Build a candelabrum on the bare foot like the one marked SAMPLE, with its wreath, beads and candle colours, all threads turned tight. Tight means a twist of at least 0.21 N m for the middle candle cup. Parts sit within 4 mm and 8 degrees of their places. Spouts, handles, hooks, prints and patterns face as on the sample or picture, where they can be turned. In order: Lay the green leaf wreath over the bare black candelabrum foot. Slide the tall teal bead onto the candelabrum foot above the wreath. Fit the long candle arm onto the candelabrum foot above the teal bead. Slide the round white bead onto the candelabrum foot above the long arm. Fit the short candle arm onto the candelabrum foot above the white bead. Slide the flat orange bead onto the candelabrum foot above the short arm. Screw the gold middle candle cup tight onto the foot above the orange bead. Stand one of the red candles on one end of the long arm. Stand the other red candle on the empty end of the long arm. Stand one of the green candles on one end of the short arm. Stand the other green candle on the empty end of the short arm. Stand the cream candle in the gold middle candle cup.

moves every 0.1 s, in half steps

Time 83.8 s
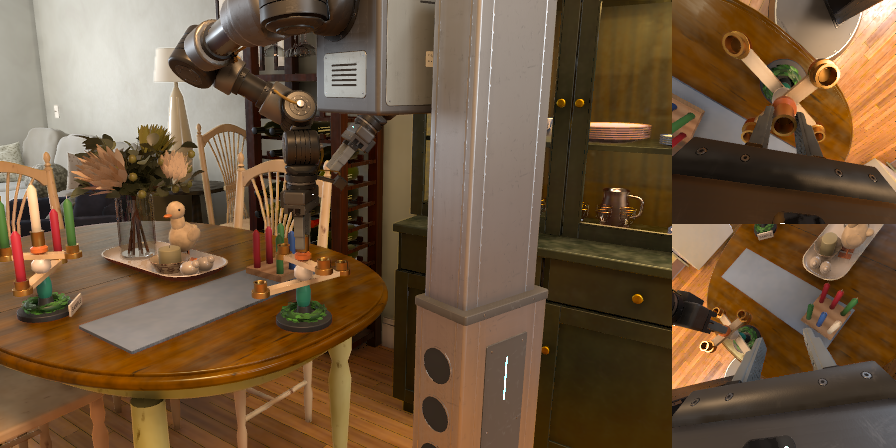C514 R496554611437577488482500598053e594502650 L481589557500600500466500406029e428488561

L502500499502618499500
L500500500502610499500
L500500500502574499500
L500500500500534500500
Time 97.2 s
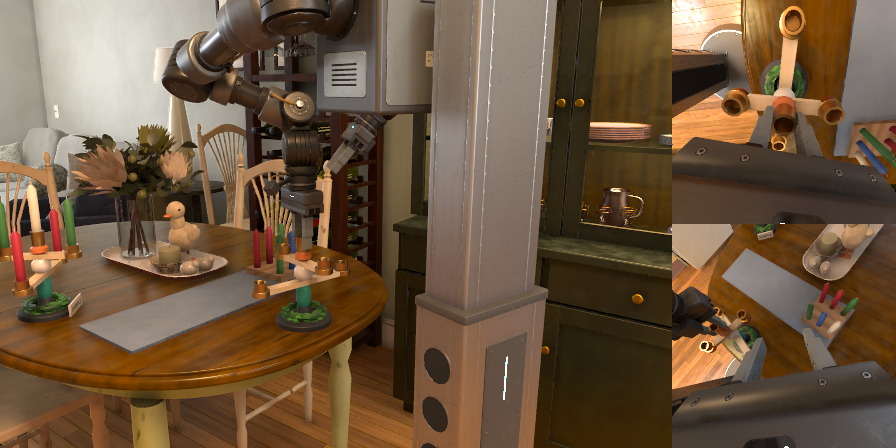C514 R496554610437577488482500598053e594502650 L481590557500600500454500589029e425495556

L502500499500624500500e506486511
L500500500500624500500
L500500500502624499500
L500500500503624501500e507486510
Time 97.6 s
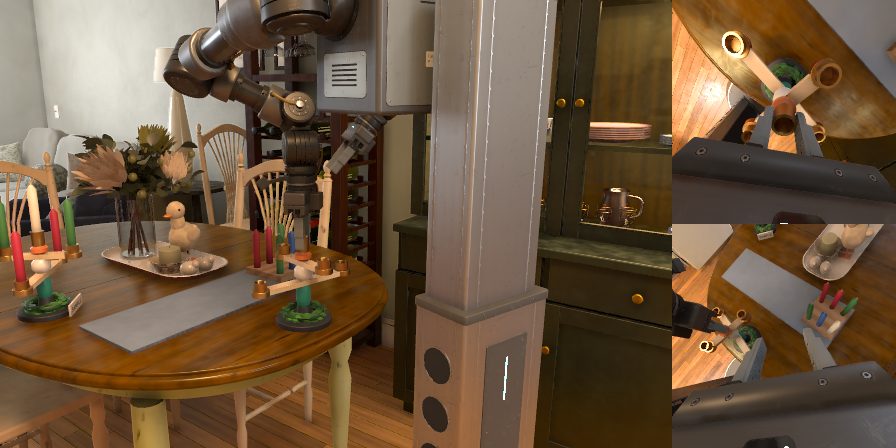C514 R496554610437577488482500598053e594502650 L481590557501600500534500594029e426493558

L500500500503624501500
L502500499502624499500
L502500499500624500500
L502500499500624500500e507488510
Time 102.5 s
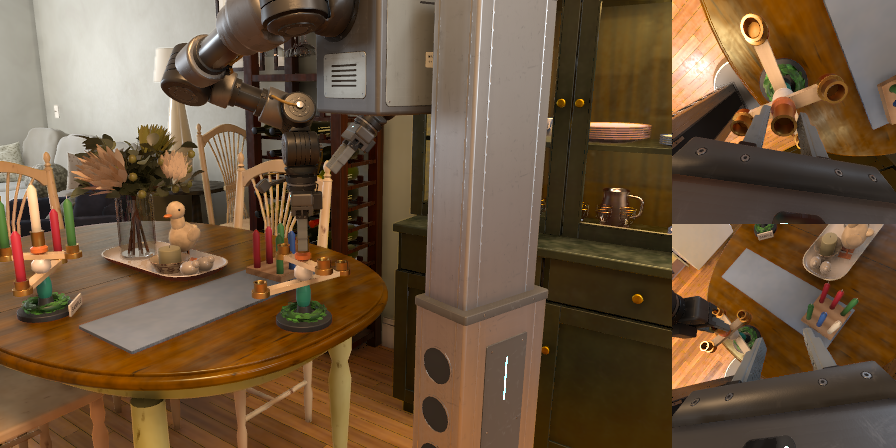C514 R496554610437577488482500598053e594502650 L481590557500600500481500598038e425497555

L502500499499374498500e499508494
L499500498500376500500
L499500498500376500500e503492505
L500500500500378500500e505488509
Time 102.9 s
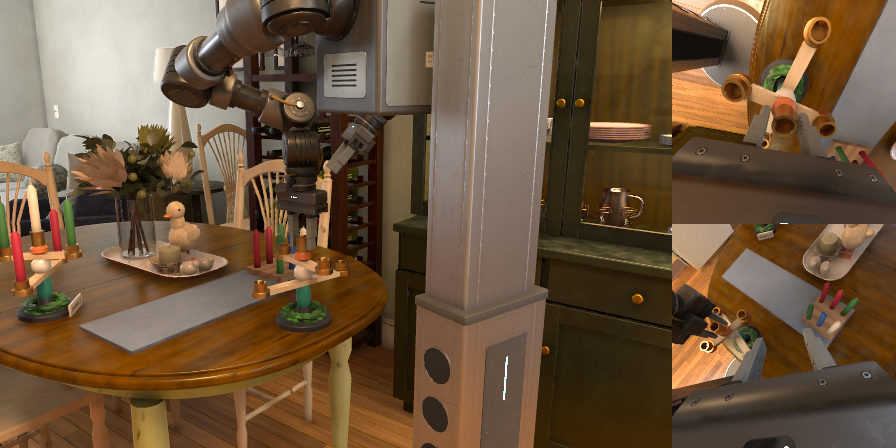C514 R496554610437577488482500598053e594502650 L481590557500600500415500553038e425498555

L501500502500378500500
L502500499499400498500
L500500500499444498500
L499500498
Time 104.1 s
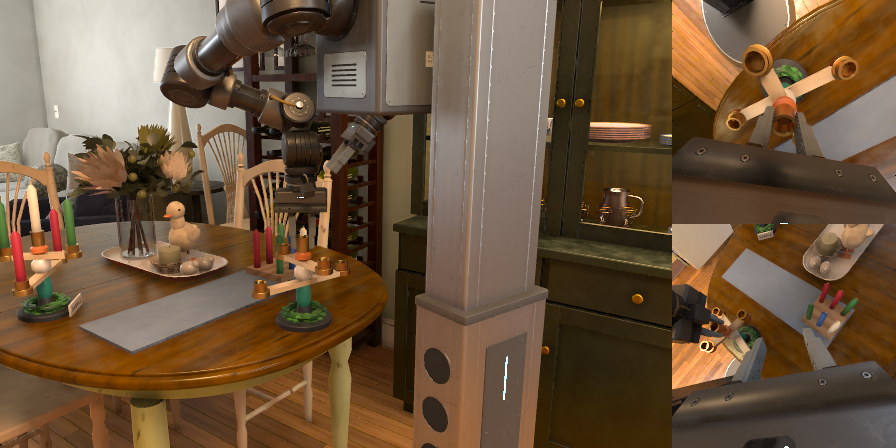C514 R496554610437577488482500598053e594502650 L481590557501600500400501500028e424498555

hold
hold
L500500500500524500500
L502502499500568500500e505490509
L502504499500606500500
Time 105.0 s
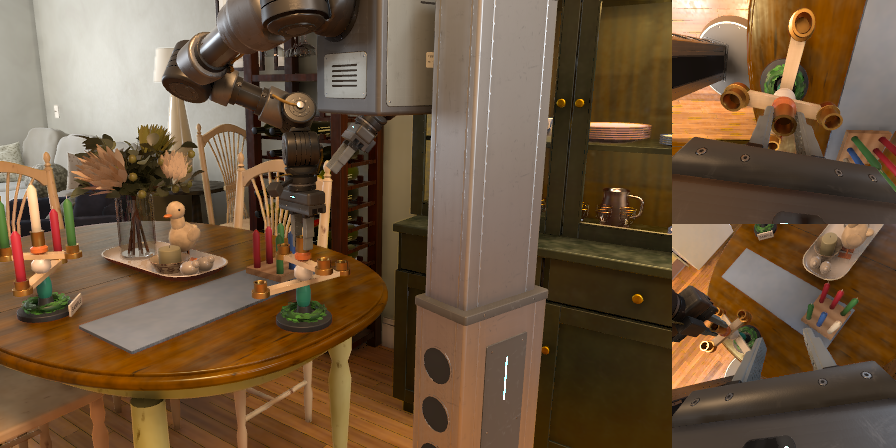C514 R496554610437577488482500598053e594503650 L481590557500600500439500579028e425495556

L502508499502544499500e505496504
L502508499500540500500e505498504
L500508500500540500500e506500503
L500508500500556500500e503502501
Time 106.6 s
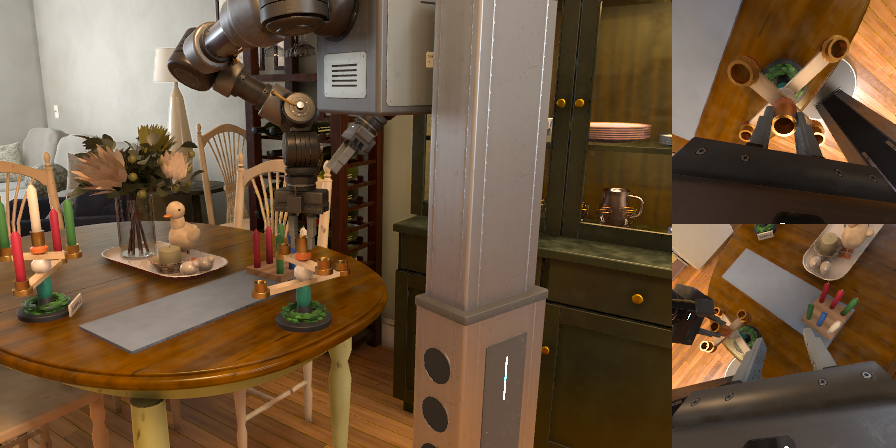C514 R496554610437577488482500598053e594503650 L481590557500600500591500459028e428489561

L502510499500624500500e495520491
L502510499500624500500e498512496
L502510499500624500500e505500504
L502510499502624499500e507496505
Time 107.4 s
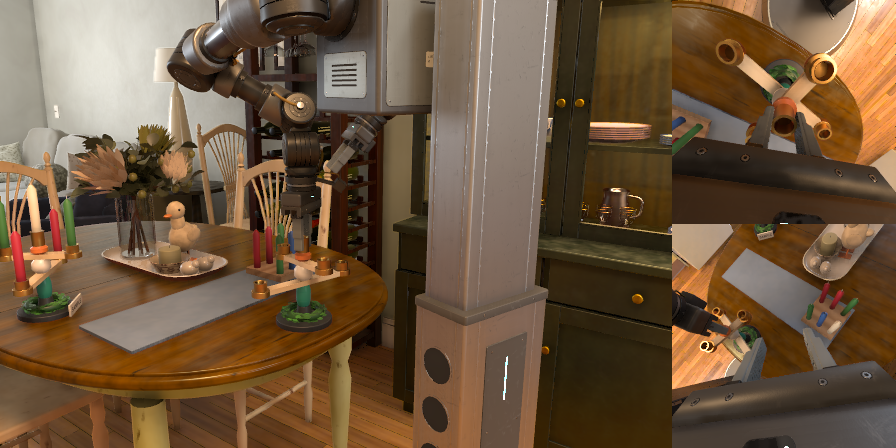C514 R496554610437577488482500598053e594502650 L481590557500600500457500410029e428490560

hold
hold
L498498501500478500500
hold
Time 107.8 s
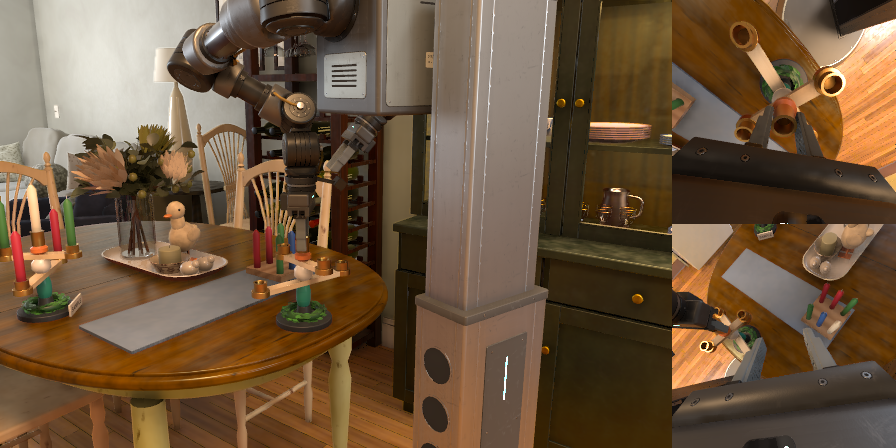C514 R496554611437577488482500598053e594502650 L481590557500600500492500400029e428490560

L500500500500502500500
L500506500500516500500
R500502500 L500510500500534500500
L500510500500544500500
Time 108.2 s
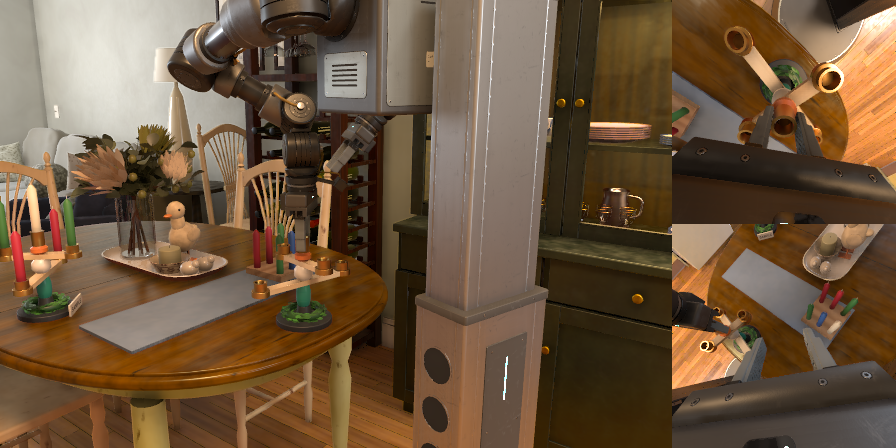C514 R496554610437577488482500598053e594502650 L481591557500600500479500402029e428490560

L498510501500542500500
L498508501500528500500
hold
hold
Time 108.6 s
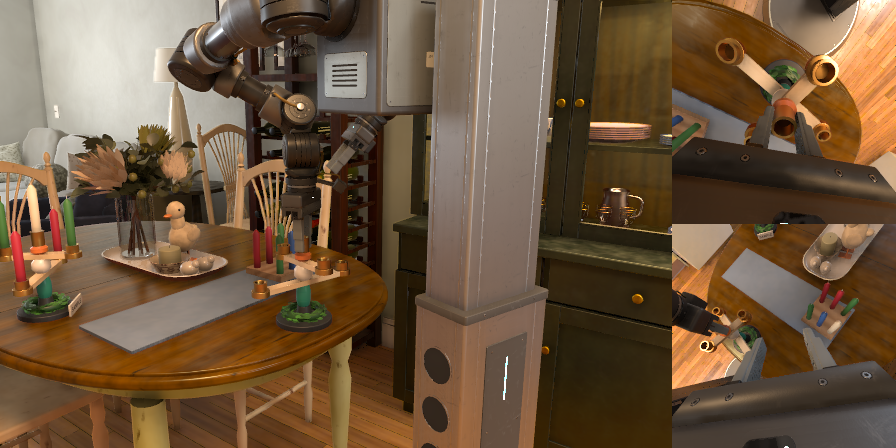C514 R496554610437577488482500598053e594503650 L481591557500600500465500406028e428489561

L498500501500500500500
hold
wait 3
L500500500
hold
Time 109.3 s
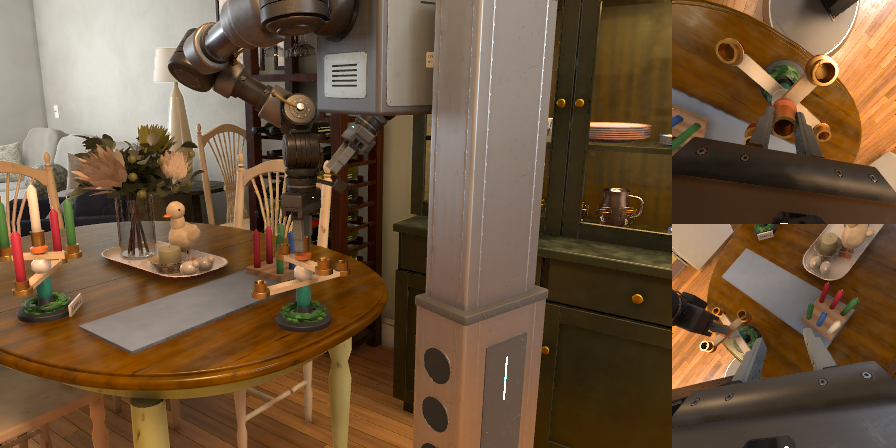C514 R496554610437577488482500598053e594503650 L481591557500600500465500406028e428489561

hold
hold
R500500500500500500483 L500500500500500500513
hold
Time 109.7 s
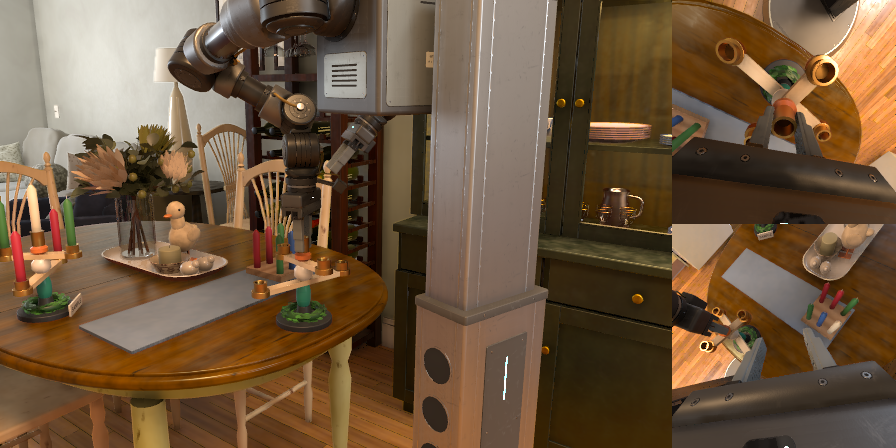C514 R496554610437577488482500598052e594503650 L481591557500600500465500406029e428489561

hold
hold
R496502502 L500500500500490500500
R484512508500504500500 L499502498500454500500
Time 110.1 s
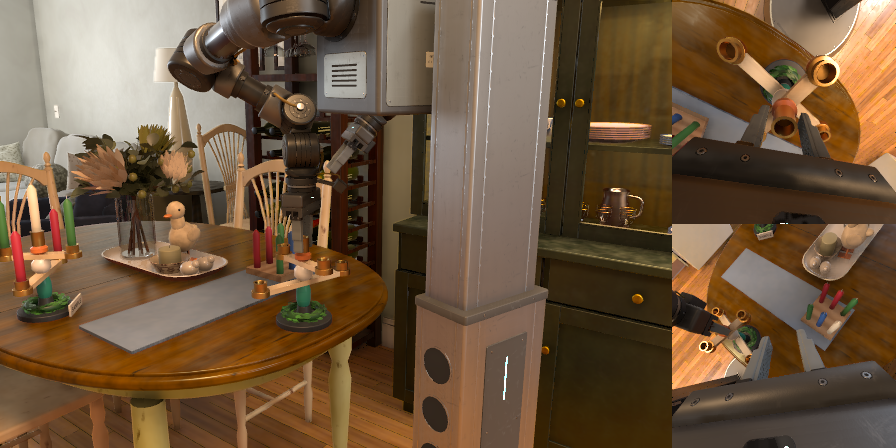C514 R496555611437577488482500598036e594503650 L481591557500600500470500405041e428489561

R465526519500510500500 L497498499500430500500
R441542529501516502500 L496478500500442500500
R425552537501520502500 L489458501503470496500
R418558541501520502500 L473448496505480493500
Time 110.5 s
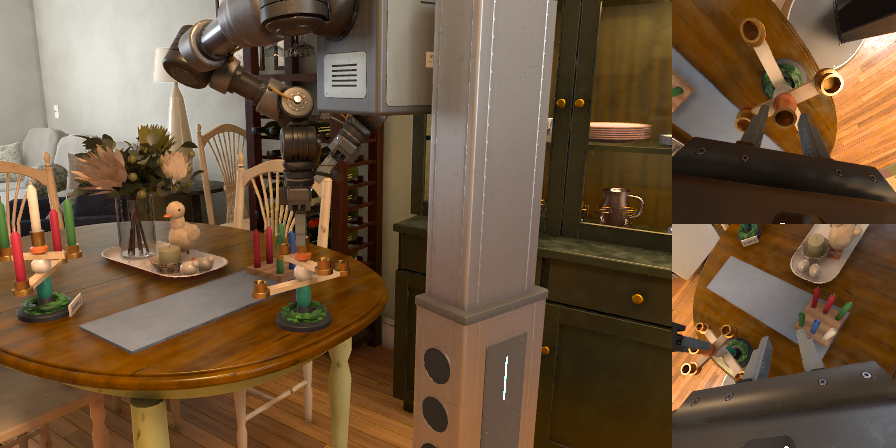C514 R484563617435576495492500600036e587508648 L480586557502600501503501400041e426488559

R415558545501522502500 L456452494511474490500
R412560544501522502500 L443460491511466487500
R412560544501524502500 L442468492513464486500
R415560545501524502500 L441472495512464485500
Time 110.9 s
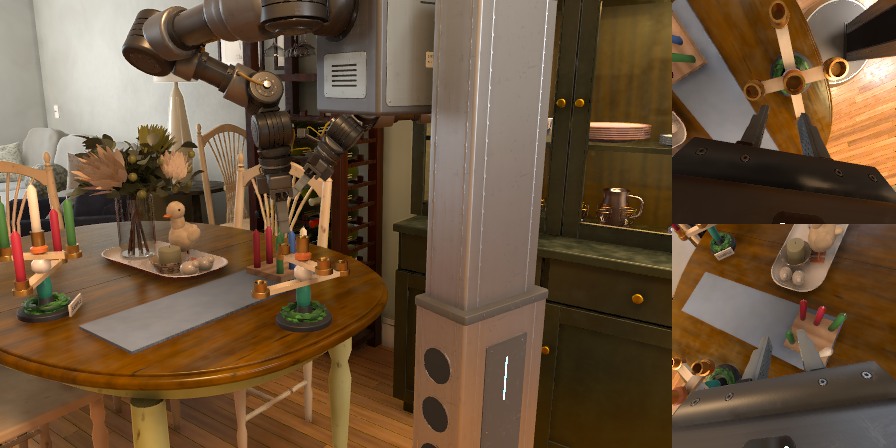C514 R467574625435576504507500600036e575516642 L469578556509599510525507403041e410482546

R416560546501524502500 L444472500514464484500e424480389
R416560546501522502500 L444472505515464485500
R415560545502522504500 L446472508513464486500
R417558544502522504500 L446472513513464486500
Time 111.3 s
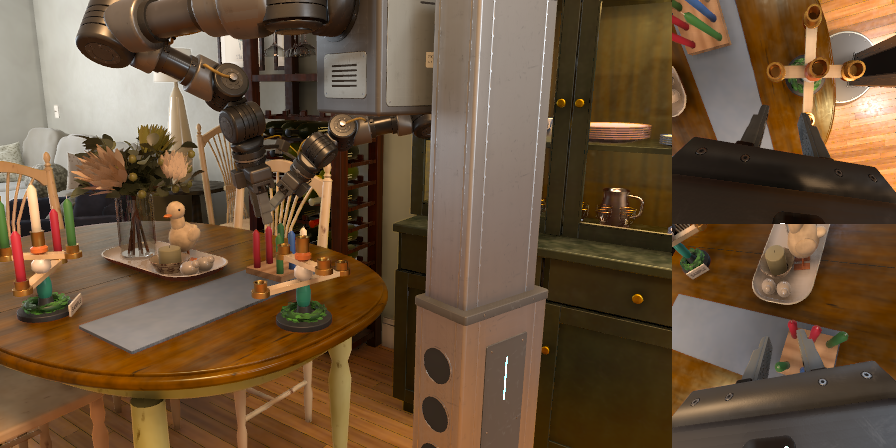C514 R451586634435575514521500598036e560521635 L458573557515597521548512413041e397478525

R424556540501522502500 L446472517514464484500
R444548531501516502500 L447472519514464484500
R465540519501510502500 L448472521512464485500
R487526509 L451470523513464486500
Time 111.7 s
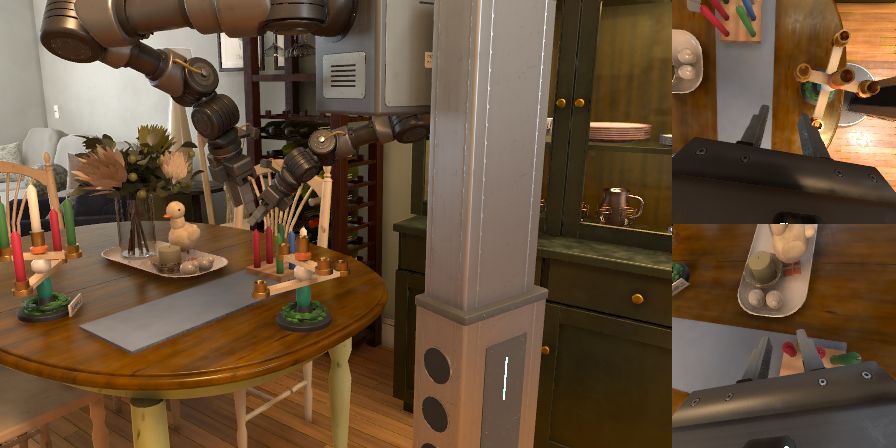C514 R441595639436575520530500595036e547524626 L448568561518592534569513429041e391476506

R497514504 L452470525513464486500
L451470528515464485500
L450470530513464486500
L452470534513464486500
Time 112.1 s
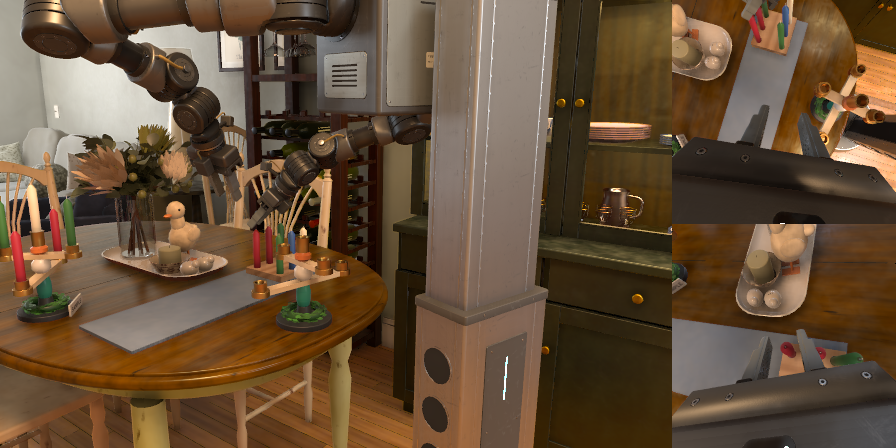C514 R441596640436574520530500595036e546524625 L438562566517587546585511449041e389476492

L453470540513464486500e499492471
L456472546515464485500e499496476
L456470550515464485500e499494485
L456470550513464486500e501500493
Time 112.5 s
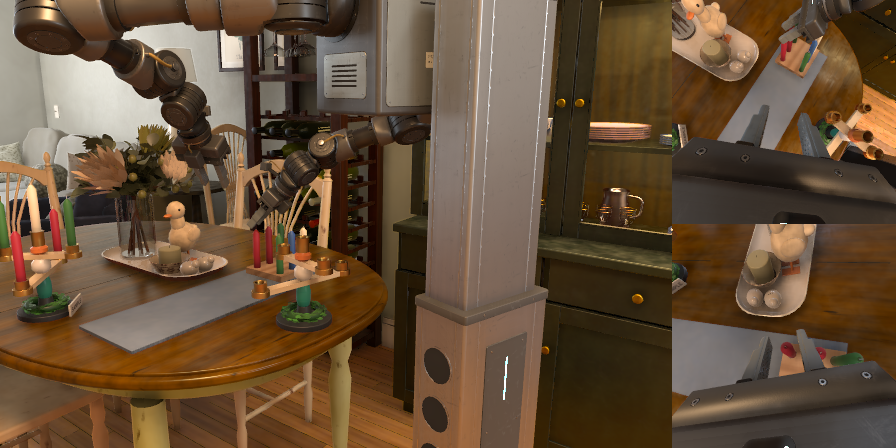C514 R441597640436574520530500595036e546524625 L430556575512581557596506471041e388475488

L459472546513466486500e499500494
L467478536510472488500
L477484525507482492500
R500500500
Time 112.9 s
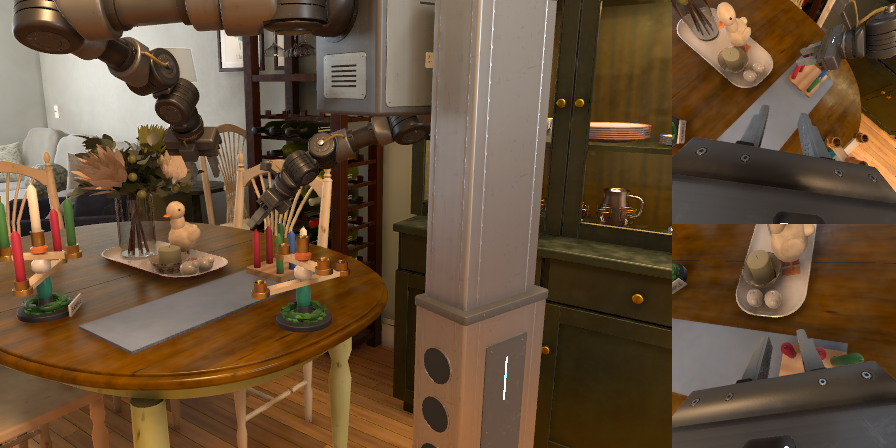C514 R441596640436574520530500595036e546524625 L424552582508577564599500488041e388474487

L498498505502496499500
hold
L500500500
hold
R500510500
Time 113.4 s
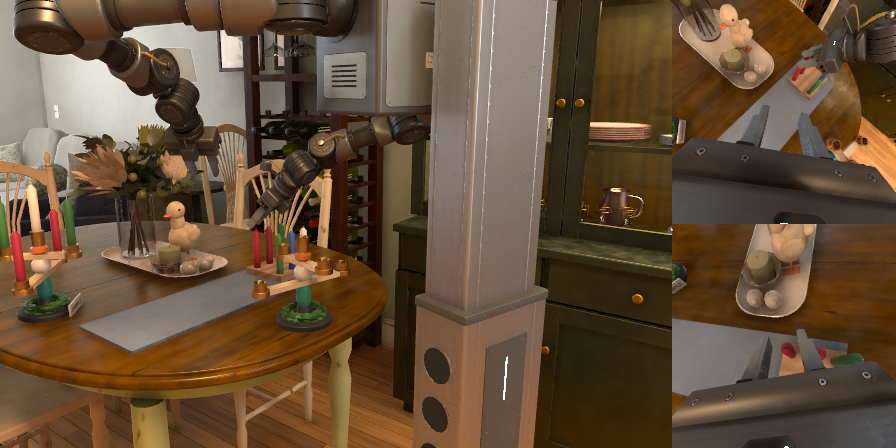C514 R441597640436574520530500595036e546524625 L423552582507577564599500489041e388475487

R501524497
R503540496500502500500
R501548497
R502550499
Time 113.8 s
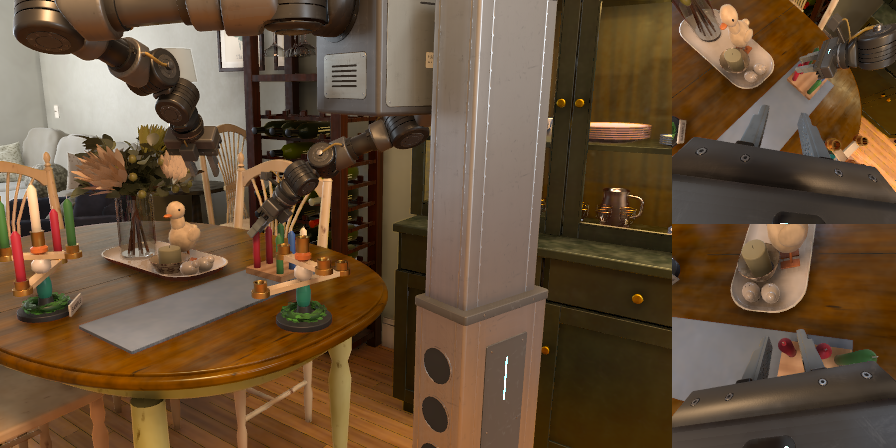C514 R441604639436574521531500595036e544527622 L423552582507577564599500489041e388475487

R502542499
R503526501
R502512499
hold
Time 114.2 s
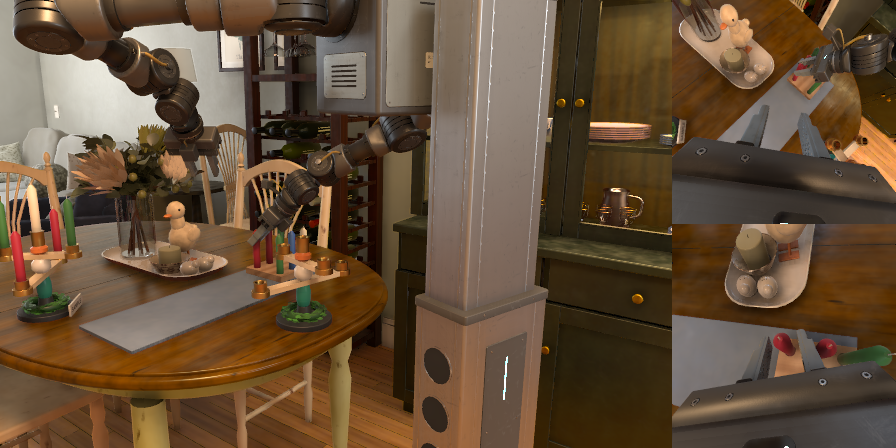C514 R441609639436574521531500595036e542528618 L423552582507577564599500489041e388475487

hold
hold
R500500500500500500473
hold
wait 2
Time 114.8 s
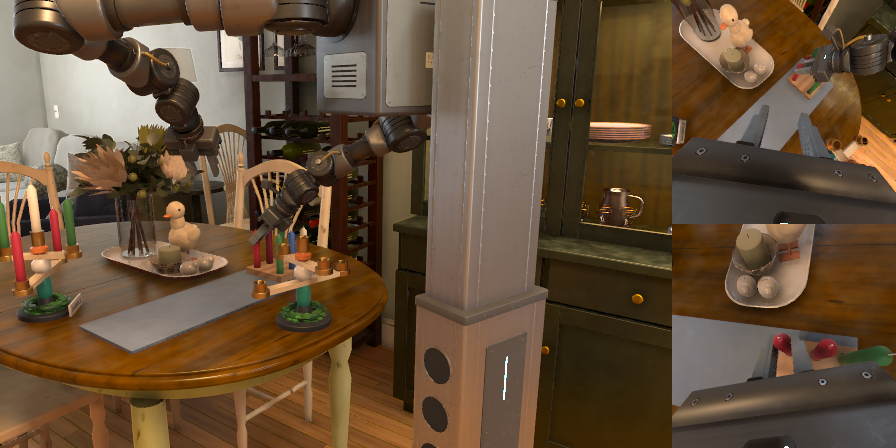C514 R441609639436574521531500595019e542528618 L423552582507577564599500489041e388475487

hold
hold
R500492500
R500474500
R501450497
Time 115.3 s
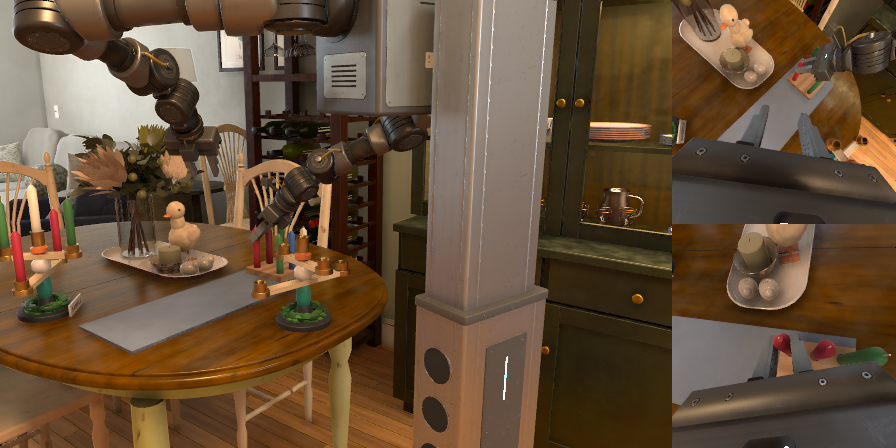C514 R441606639436574521531500595018e543528619 L423552582507577564599500489041e388475487

R504424482500496500500
R507414462500494500500
R511430426500488500500
R516456397499484498500
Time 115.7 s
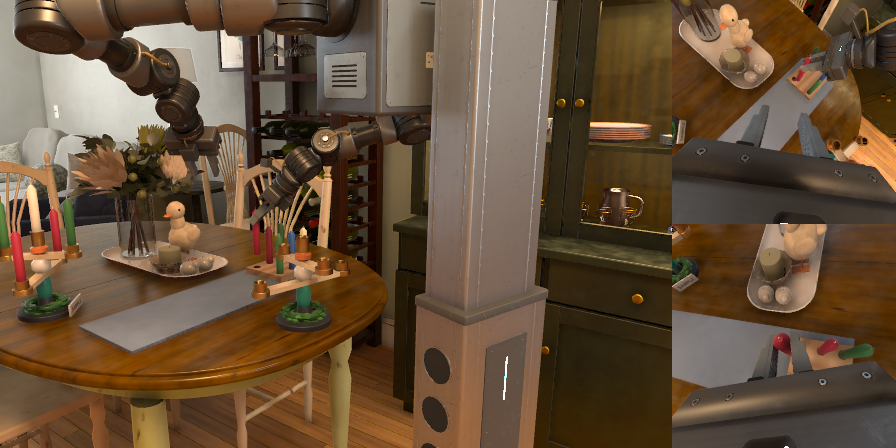C514 R443592630435574518526500596018e549525627 L424552582507577564599500489041e388475487

R518472380500482500500
R521478381500482500500
R520482379498482501500
R519480382498482501500
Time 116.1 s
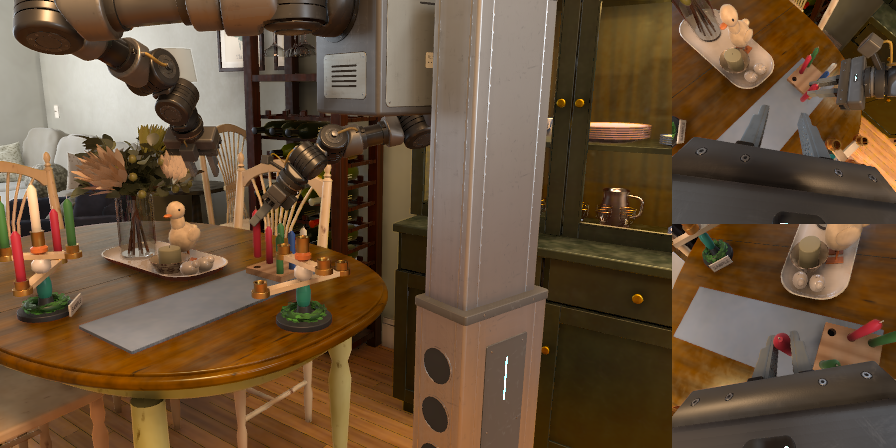C514 R446588607434574510515500599018e552527626 L423552582507577564599500489041e388475487

R520480379500480500500
R519480377500480500500
R519480377499482498500
R520480379499482498500
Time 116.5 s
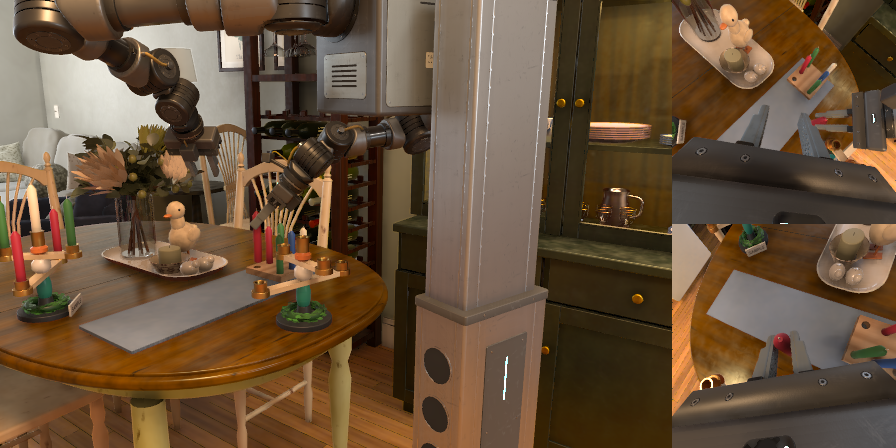C514 R450584583433574502503500600018e551530623 L423552582507577564599500489041e388475487

R520480379500482500500e481520465
R520480379500482500500e480522461
R521480381500482500500e475520457
R521480381500482500500e471518454
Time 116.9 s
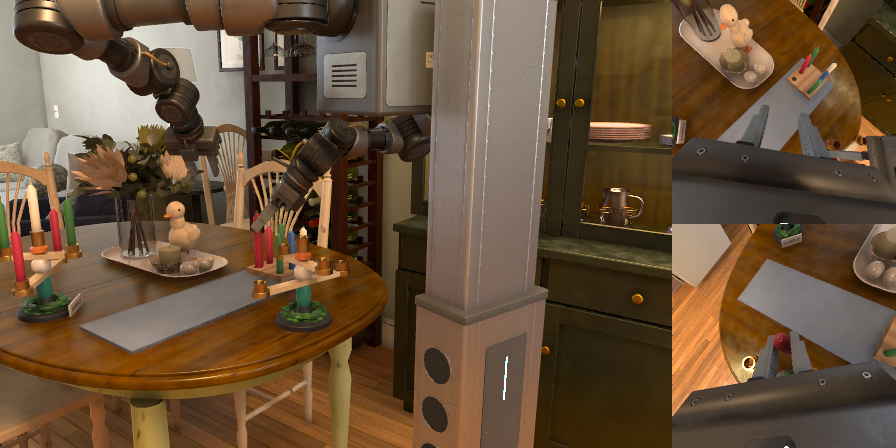C514 R454580560433574494490500600018e546534615 L424552582507577564599500489041e388475487

R519480382500480500500
R518482391500482500500
R515494416500486500500
R511506443
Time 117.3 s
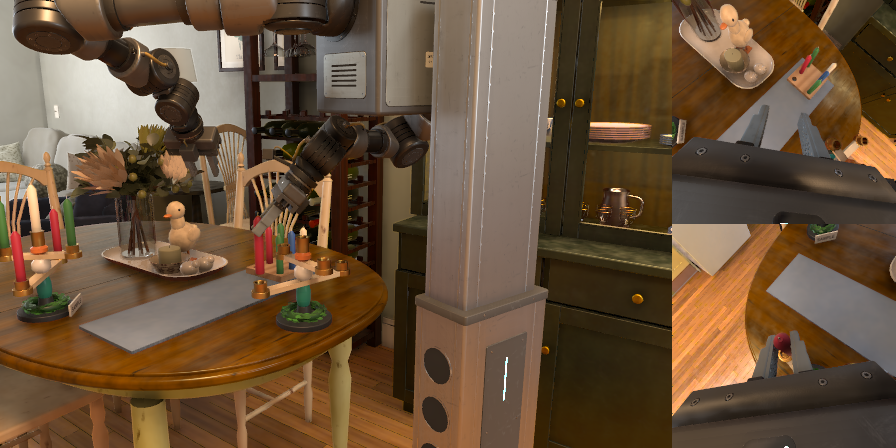C514 R457577541434574487480499598018e541536607 L423552582507577564599500489041e388474487

R506512472497496499500
R503510489
hold
hold
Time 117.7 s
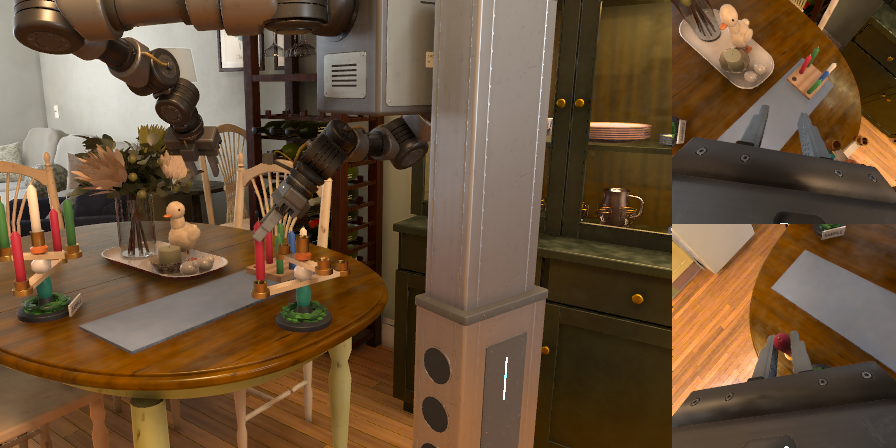C514 R458579539435574485479501598018e540537605 L423552582507577564599500489041e388474487

hold
R500510500503500501500
R498522501
R498530501501500502500
R499530503
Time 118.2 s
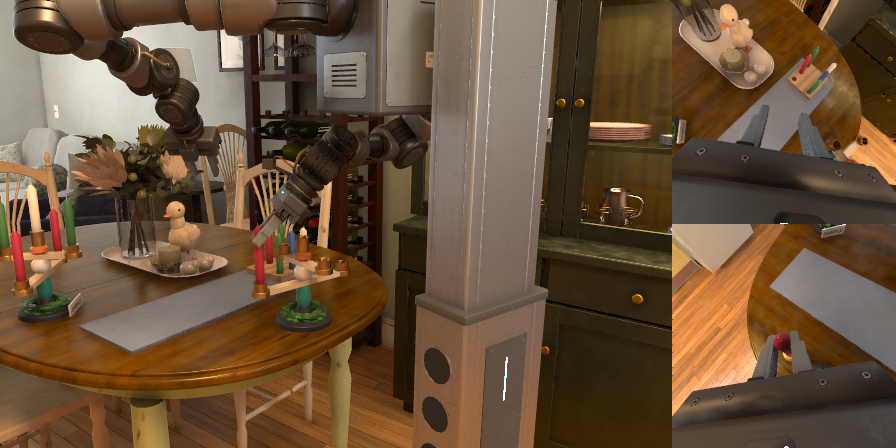C514 R457582538434574486479499598018e540537606 L423552582507577564599500489041e388474487

R501534502
R501538502
R499530503
R501522502
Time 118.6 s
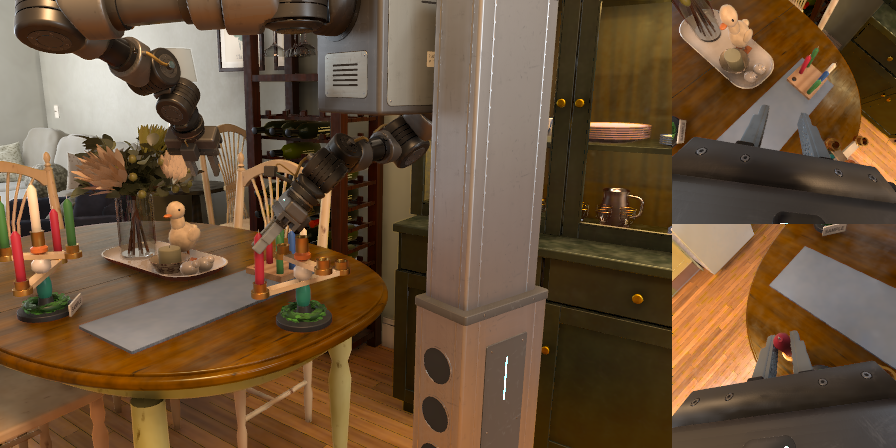C514 R457585538433573486479500598018e541536606 L424552582507577564599500489041e388474487

R500512504
R500504504
R499502503
hold
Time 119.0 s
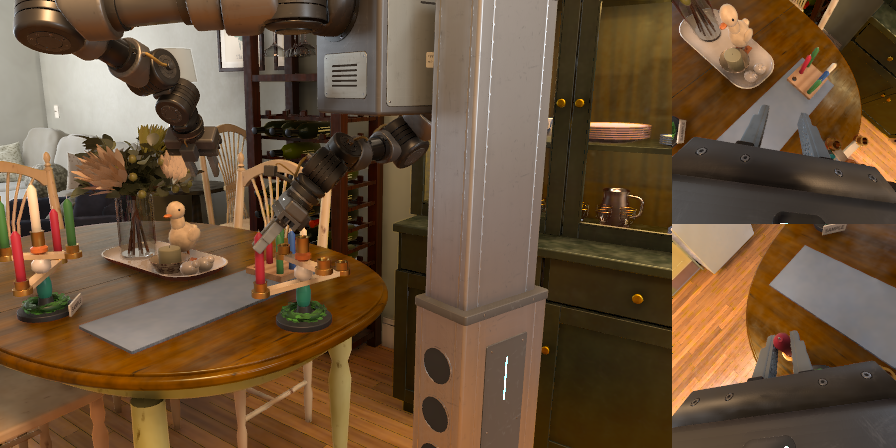C514 R457585539434574486479500598018e541537606 L423552582507577564599500489041e388475487

hold
hold
R500500500500500500500
hold
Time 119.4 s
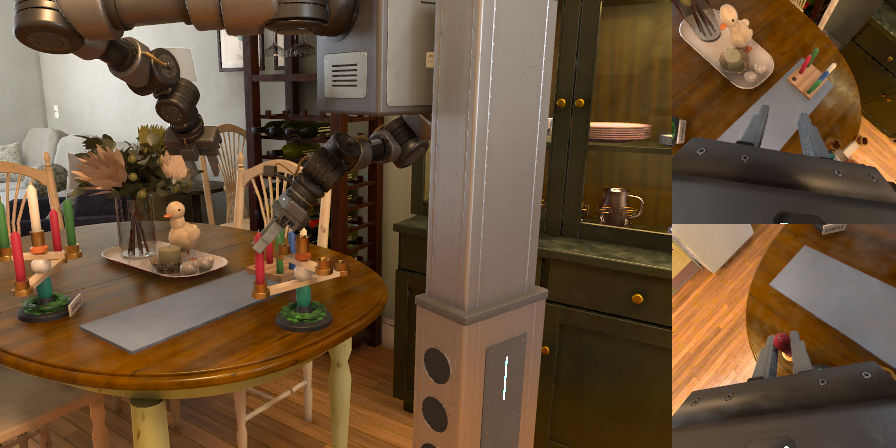C514 R457585539434574486479500598018e541537606 L424552582507577564599500489041e388474487

hold
hold
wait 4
R500500500500500500512 L500500500500500500494
hold
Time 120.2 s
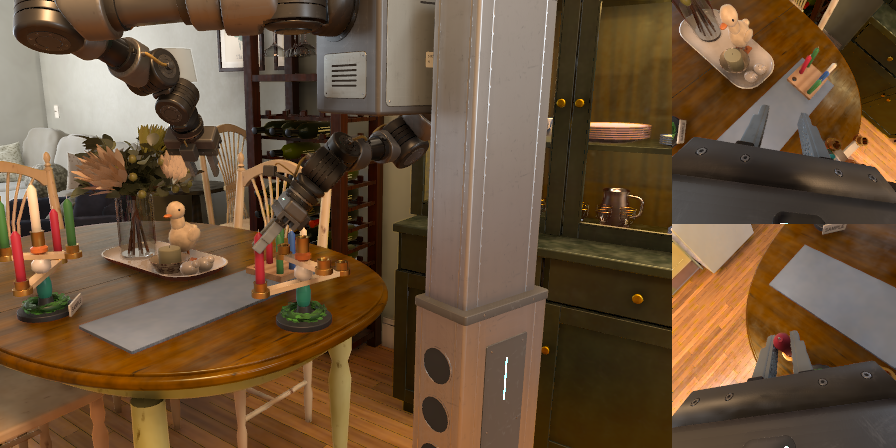C514 R457585539434574486479500598018e541537606 L423552582507577564599500489041e388474487

hold
hold
R505498502 L502502504
R523490506 L508510516500498500500
